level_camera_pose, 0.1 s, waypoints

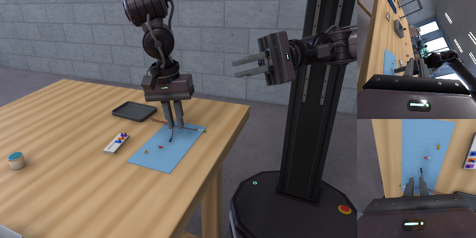R -31 347 617, 11 99 -2, -96 11 25, 14. L 120 205 589, -92 3 -39, -18 -91 36, 14. Camera 390, -3 48 88, 100 7 0
R492587404511599498404511525014 L530551397408503461482409536014

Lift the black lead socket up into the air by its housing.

R489586399502600500402502519014 L530551397408503461482408535014
